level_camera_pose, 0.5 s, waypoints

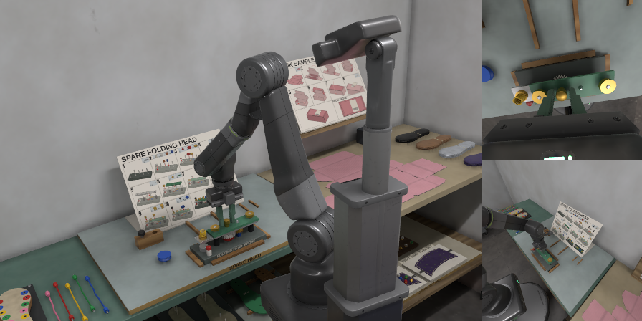R -99 785 1352, 0 100 0, 88 0 47, 29. Base. Camera 1699, -3 39 92, 100 7 0
R475696588500600500588500547029 B500500500

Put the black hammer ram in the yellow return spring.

R462686589500600500587500549038
